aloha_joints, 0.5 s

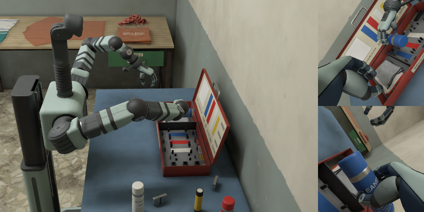R joints 114 -4 35 63 -28 -27 -60, 566 159 139, 14 38 -92, 1 92 38, 34, tips 13 14 104, 18 61 105, 4 62 105, -10 63 102. L joints 161 74 55 129 74 -6 -44, 425 299 225, 9 -2 -100, -98 17 -9, 23, tips 13 -21 104, 18 -57 105, 3 -57 105, -11 -57 103. Torso joints 660. Base. Camera 317 -1406 1132, 8 85 -52, 100 -8 3
[2.812, 1.288, 0.963, 2.254, 1.300, -0.102, -0.768, 0.28, 0.013, -0.021, 0.104, 0.018, -0.057, 0.105, 0.003, -0.057, 0.105, -0.011, -0.057, 0.103, 1.992, -0.068, 0.613, 1.102, -0.486, -0.463, -1.040, 0.42, 0.013, 0.014, 0.104, 0.018, 0.061, 0.105, 0.004, 0.062, 0.105, -0.010, 0.063, 0.102, 0.660, 0.000, 0.000, 0.000]

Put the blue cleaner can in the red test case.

[2.812, 1.288, 0.963, 2.254, 1.300, -0.102, -0.768, 0.28, 0.013, -0.022, 0.104, 0.018, -0.057, 0.105, 0.003, -0.057, 0.105, -0.011, -0.058, 0.103, 1.964, -0.077, 0.605, 1.088, -0.491, -0.454, -1.052, 0.23, 0.014, 0.038, 0.098, 0.017, 0.048, 0.102, 0.004, 0.055, 0.103, -0.010, 0.059, 0.101, 0.660, 0.000, 0.000, 0.000]
